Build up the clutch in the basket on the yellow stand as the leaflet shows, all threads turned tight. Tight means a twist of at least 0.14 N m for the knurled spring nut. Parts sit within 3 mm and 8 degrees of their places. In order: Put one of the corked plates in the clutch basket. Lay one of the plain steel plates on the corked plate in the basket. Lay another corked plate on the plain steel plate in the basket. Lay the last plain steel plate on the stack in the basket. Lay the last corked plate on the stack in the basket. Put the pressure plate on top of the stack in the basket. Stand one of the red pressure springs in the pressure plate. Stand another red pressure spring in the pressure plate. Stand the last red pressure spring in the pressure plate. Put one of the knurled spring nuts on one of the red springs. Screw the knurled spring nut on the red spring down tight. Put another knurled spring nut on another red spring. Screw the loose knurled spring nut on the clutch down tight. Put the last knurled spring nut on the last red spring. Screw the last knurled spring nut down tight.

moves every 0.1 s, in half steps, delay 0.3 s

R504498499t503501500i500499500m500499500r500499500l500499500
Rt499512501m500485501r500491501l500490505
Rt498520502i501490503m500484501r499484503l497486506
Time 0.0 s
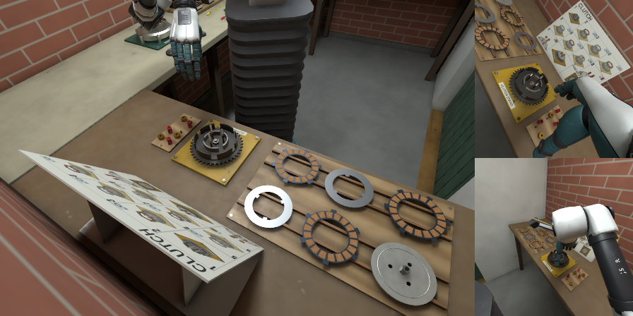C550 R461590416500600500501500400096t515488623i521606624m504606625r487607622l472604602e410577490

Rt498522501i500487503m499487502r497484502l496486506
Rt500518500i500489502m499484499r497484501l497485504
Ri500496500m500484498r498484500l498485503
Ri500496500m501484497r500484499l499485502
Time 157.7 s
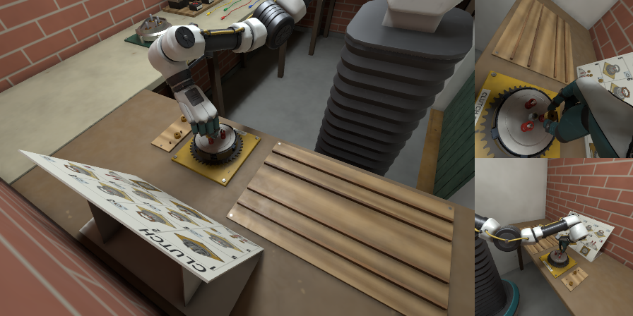C550 R468618374500600501555501417003t513532624i524557625m506544568r490540560l479539554e517576437

R502494498498608502500t508510497i497491497m500500497
R502496498500610500500t505505499i499496499m500501498r499501499l500501499
R502496500500612500500t502504499i500496499r499502499l500501500
R502496502500612500500t500505498i500495498m500500501
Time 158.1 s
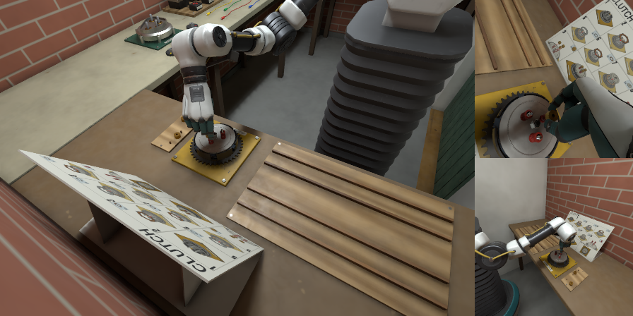C550 R469618374500600501494501400006t516532624i516560625m506544564r491541557l479540552e524588451

R502496502500612502500t499506499i500493498m500500501r500501500
R501496504500612502500i500493498
R501496504502612502500t499505499i501492498
R501496504502610502500t500507498i502490497m500500499l500500499
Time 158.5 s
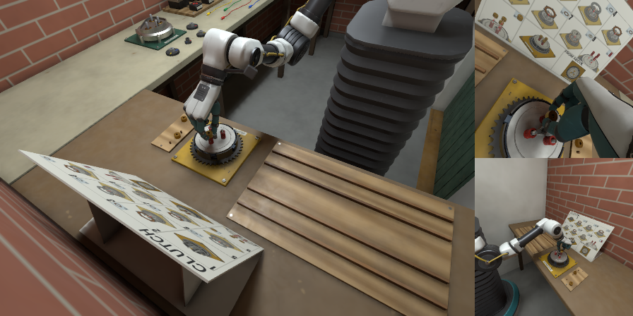C550 R469618374501600500427500432005t518533624i516562625m506545564r490543557l478541552e537597446

R503496504502612502500i501489497r500501499
R503496506502594502500i501489496l500501499
R505494505502554500500
Rt499507497i502488496
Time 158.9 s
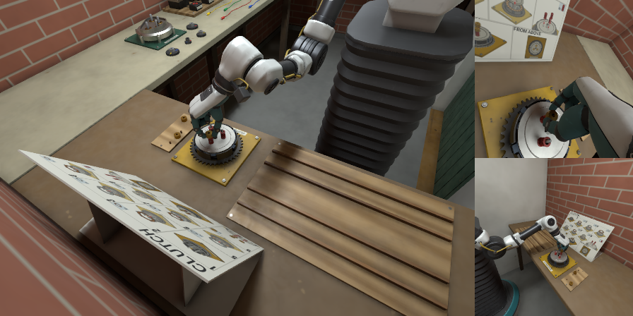C550 R468618373500600499400500502005t518534624i516562626m506545563r490543557l478541551e545595430

Rt498508497i502486496
Rt498511496i502484494
R504494501500500500500t498513496i502481493
Ri503481493
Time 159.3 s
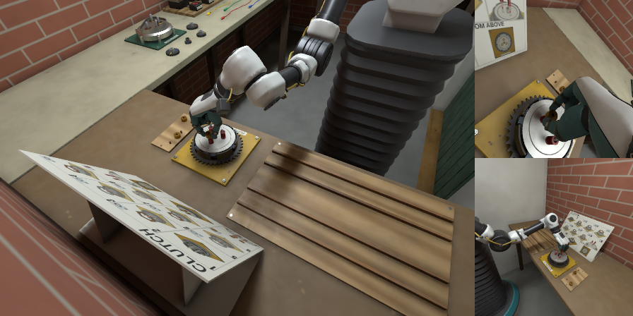C550 R468618373500600499403500525005t518534623i516562625m506545563r490543556l478542551e546592424

hold
hold
R505496505502512500500t498511496i502483494
R505496505502522500500t499505499i500492498
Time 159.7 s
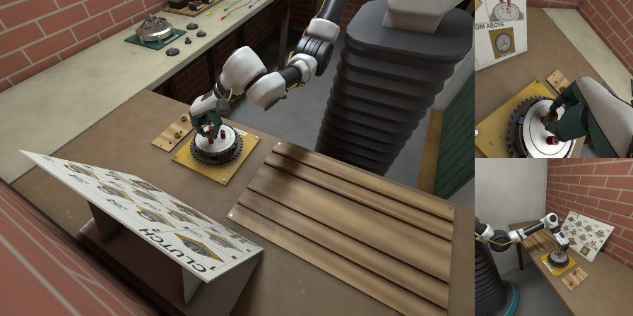C550 R468618373500600499403500525004t517535623i516562625m506545563r490543556l478542551e546592424

R505496505502506500500t500499500i500501500
R505496505502478500500t500497500i500502500
R505496507500438498500t500497500i500502500
R503498506500408498500
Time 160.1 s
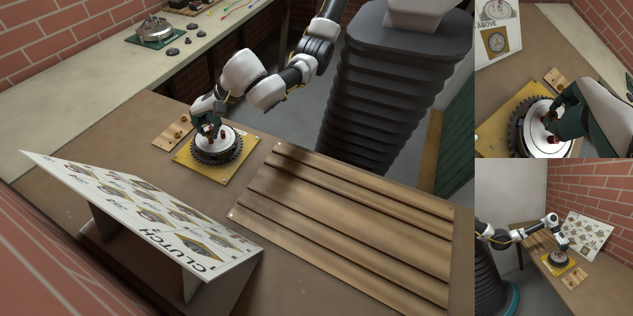C550 R468618373499600500406499533005t517534624i516563626m506545563r490543556l478542551e546591423

R501498504500392500500
R500498500500386502500t500499500i500500499
R502496500500386500500
R502496500500388500500
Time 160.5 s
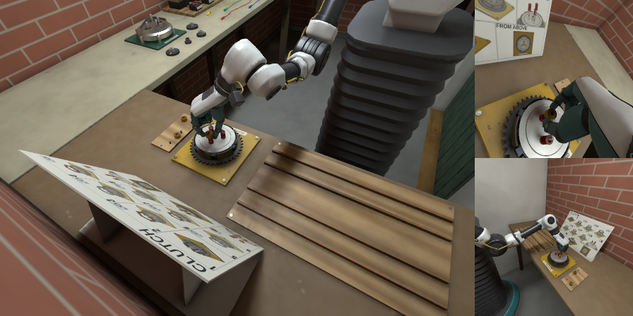C550 R469618374500600500402500481009t518531624i516566626m506545563r490543556l478542551e544597434

R502494500500388500500t499499500m500499502r500499502l500499501
R502496500500386500500t499498500m500499506r500498503l501498503
R502494502498386500500t498497500r500497504l501498506
R502494502498388498500t498498501m500501505r500499505l500499504
